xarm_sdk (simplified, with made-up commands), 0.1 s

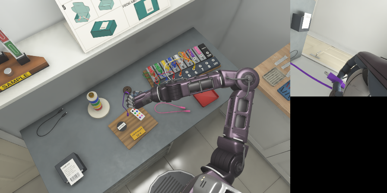R 529 -114 450, 92 10 -38, -11 99 0, 0, tips 15 30 90, 15 47 91, 6 38 53, -9 36 47, -19 35 42. Base. Camera 214 111 1261, 29 -31 -91, -75 -66 -2
arm.set_servo_cartesian([528.8, -114.5, 450.3, -179.6, 67.8, -173.5])
arm.set_gripper_position(0)
arm.move_thumb(15.4, 29.9, 89.6)
arm.move_index(15.4, 47.4, 91.5)
arm.move_middle(5.6, 37.7, 52.9)
arm.move_ring(-8.6, 36.2, 47.0)
arm.move_little(-18.5, 34.9, 42.4)
base.move(0.0, 0.0, 0.0)

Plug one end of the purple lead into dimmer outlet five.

arm.set_servo_cartesian([527.5, -115.1, 451.0, -179.6, 67.9, -173.5])
arm.move_thumb(19.5, 52.0, 75.5)
arm.move_index(21.4, 24.5, 71.5)
arm.move_middle(5.6, 37.7, 52.8)
arm.move_ring(-8.7, 36.3, 46.9)
arm.move_little(-17.7, 34.2, 43.0)
base.move(-3.0, -48.1, -7.3)
